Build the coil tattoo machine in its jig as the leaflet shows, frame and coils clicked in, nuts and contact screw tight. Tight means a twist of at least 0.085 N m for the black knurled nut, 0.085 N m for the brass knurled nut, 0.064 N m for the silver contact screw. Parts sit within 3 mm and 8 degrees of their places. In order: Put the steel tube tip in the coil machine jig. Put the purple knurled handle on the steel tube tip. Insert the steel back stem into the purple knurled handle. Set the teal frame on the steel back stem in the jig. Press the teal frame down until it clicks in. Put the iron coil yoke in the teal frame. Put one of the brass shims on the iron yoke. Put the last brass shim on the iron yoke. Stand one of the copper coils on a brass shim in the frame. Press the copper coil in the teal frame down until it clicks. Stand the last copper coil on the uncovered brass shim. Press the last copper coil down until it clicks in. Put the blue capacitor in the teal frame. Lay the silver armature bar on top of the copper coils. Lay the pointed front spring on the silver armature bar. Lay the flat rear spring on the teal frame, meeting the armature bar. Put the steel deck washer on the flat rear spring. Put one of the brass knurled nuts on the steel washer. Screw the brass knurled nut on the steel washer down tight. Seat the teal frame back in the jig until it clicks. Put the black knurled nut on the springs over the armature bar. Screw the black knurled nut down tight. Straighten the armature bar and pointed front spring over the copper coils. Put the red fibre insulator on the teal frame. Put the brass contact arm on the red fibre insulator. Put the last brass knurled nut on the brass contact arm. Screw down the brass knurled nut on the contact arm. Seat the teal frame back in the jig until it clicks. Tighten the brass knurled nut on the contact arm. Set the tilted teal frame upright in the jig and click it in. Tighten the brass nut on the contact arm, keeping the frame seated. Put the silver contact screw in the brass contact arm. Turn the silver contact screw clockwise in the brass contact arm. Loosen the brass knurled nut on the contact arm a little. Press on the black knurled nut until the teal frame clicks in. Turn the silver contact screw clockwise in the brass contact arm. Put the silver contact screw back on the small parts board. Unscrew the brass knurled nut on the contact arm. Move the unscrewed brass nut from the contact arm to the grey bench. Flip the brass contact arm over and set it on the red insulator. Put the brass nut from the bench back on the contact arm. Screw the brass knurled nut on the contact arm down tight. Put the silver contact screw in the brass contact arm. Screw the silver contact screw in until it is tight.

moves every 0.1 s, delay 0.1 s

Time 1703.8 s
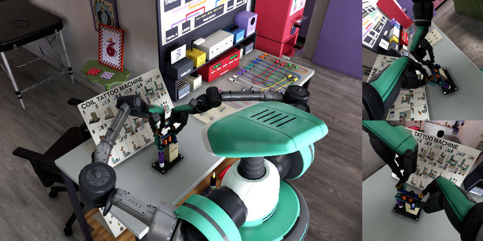C541 R490722497468590469425496566003t515534624i516559626m507544563r490543556l478542551e609690508 L473711487503600503441504420000t507461625i525445625m507456572r491460565l479460557e443669386

Lt497503499i503496500
Lt502505500i498494500
Lt508507500i492494500
Lt512506500i489495500
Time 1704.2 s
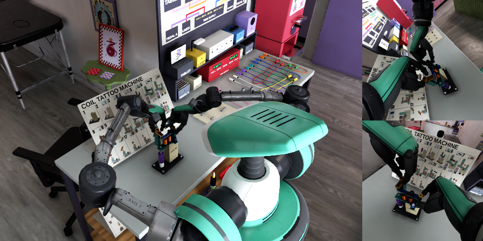C541 R490722497468590469425496566003t515534624i516559626m507544563r490543556l478542551e609690508 L473711487503600503440504420002t505465625i526440625m507456572r491460565l479460557e443669386

Lt510502500i491498500
Lt506497500i496503500
Lt502491499i500509499
Lt500489498i501512498
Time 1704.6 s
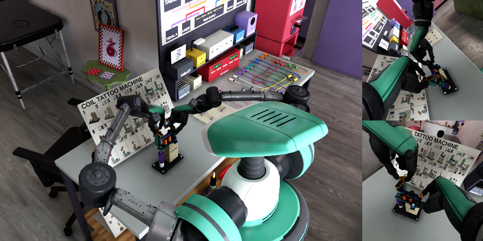C541 R490722497468590469425496566003t515534624i516559626m507544563r490543556l478542551e609690508 L473711487503600503440504420005t516467625i516438625m507456572r491460565l479460557e443669386

Lt498490498
Li502509498
Lt498490497
Lt497490497i503509497
Lt497489498i503509497
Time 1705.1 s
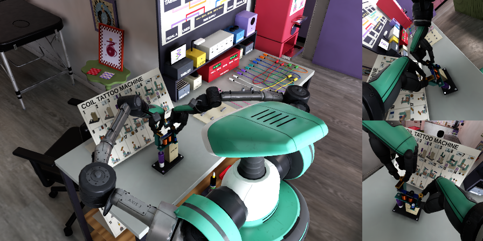C541 R490722497468590469425496566003t515534624i516559626m507544563r490543556l478542551e609690508 L474711487503600503440504420002t515465625i517441626m507456572r491460565l479460557e443669386

Lt497489498i504510497
Lt498488498
Lt499487498i502510497
hold
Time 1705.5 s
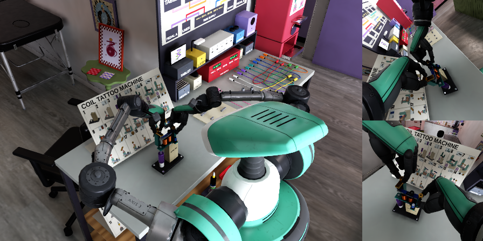C541 R490722497468590469425496566003t515534624i516559626m507544563r490543556l478542551e609690508 L473711487503600503441504420000t510464626i522443626m507456572r491460565l479460557e443669386

Lt496497499i502501500
Lt495500499i504498500
Lt496502499i504497500
Lt500504500i501495500
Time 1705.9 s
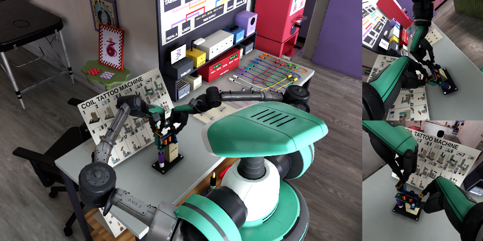C541 R490722497468590469425496566003t515534624i516559626m507544563r490543556l478542551e609690508 L473711487503600503441504420000t505462625i526444626m507456572r491460565l479460557e443669386

Lt506506500i495494500
Lt511506500i490494500
Lt511505500i489496500
Lt507500500i493501500
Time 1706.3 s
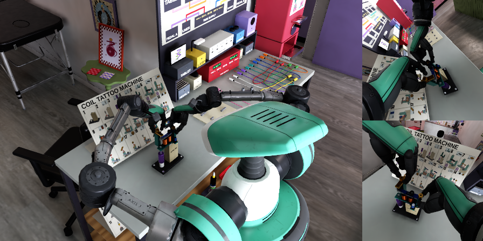C541 R490722497468590469425496566003t515534624i516559626m507544563r490543556l478542551e609690508 L473711487503600503440504420005t509467625i522438626m507456572r491460565l479460557e443669386

Lt503493499i498507499
Lt501489498i501512498
Lt499489498i502511498
Li501509498
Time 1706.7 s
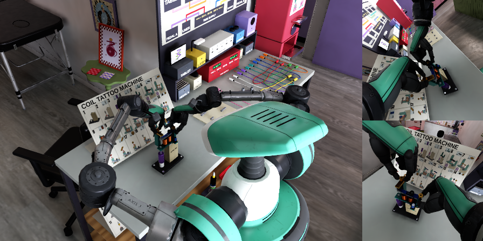C541 R490722497468590469425496566003t515534624i516559626m507544563r490543556l478542551e609690508 L473711487503600503440504420003t516466625i516441625m507456572r491460565l479460557e443669386

Lt498491498i502509498
Lt498490497i503509497
Lt497489498
Li503509497
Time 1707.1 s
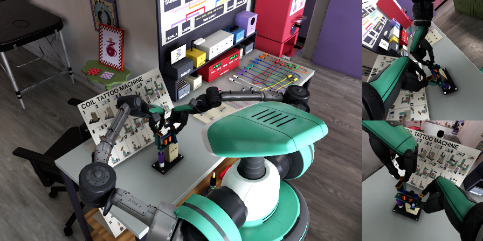C541 R490722497468590469425496566003t515534624i516559626m507544563r490543556l478542551e609690508 L474711487503600503440504420001t513465625i519442626m507456572r491460565l479460557e443669386

Lt498488498i503509497
Lt498487497i502510497
Li501510497
Lt496497499i502502500
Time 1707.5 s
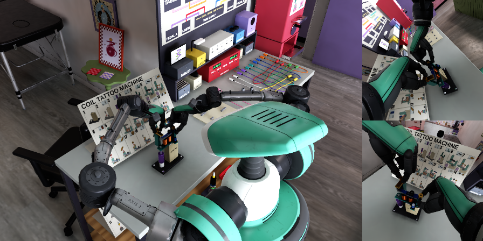C541 R490722497468590469425496566003t515534624i516559626m507544563r490543556l478542551e609690508 L473711487503600503441504420000t508463625i523444626m507456572r491460565l479460557e443669386

Lt496499500i503499500
Lt495501500i504497500
Lt498502500i502496500
Lt504505500i497494500
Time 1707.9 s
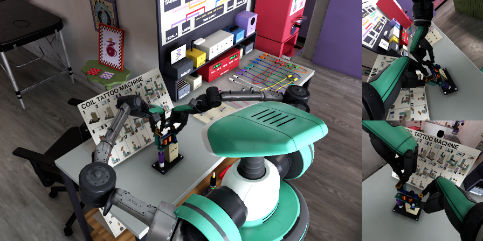C541 R490722497468590469425496566003t515534624i516559626m507544563r490543556l478542551e609690508 L473711487503600503441504420000t503463625i527443626m507456572r491460565l479460557e443669386

Lt510506500i491494500
Lt512506500i489495500
Lt509502500i492499500
Lt505496499i497505499
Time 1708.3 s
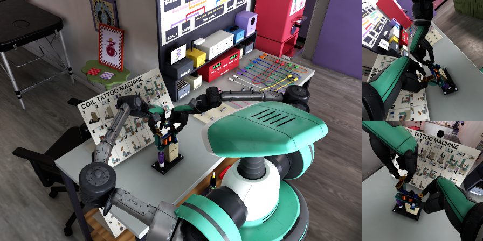C541 R490722497468590469425496566003t515534624i516559626m507544563r490543556l478542551e609690508 L473711487503600503440504420008t513469625i517436626m507456572r491460565l479460557e443669386

Lt502490498i500510498
Lt501489498i501511498
Lt498490498i501509498
Li502509498
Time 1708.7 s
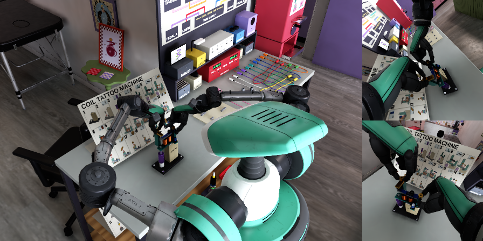C541 R490722497468590469425496566003t515534624i516559626m507544563r490543556l478542551e609690508 L474711487503600503440504420002t516465625i516441625m507456572r491460565l479460557e443669386

Lt497490497i503509497
Li503509497
Lt497489497i503509497
Lt497488498i503510498
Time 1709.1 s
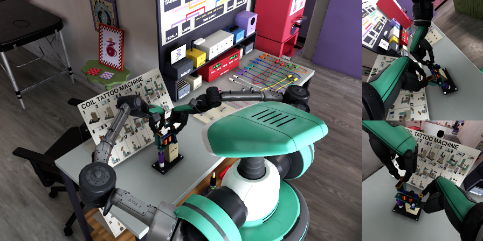C541 R490722497468590469425496566003t515534624i516559626m507544563r490543556l478542551e609690508 L474711487503600503440504420001t513465625i519442625m507456572r491460565l479460557e443669386

Li503510498
Lt499487498
Li500510497
Rt501518494 Lt497498499i503500499
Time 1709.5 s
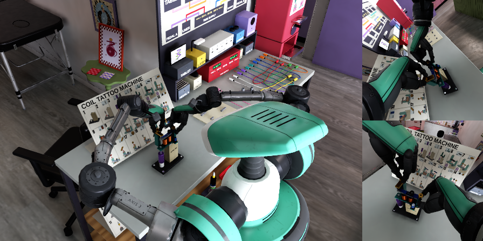C541 R490722497468590469425496566003t515534624i516559626m507544563r490543556l478542551e609690508 L473711487503600503441504420000t508463626i523444626m507456572r491460565l479460557e443669386

Lt495500499i505498499
Lt496502500i504497500
Lt500504500i499495500
Lt507506500i493494500
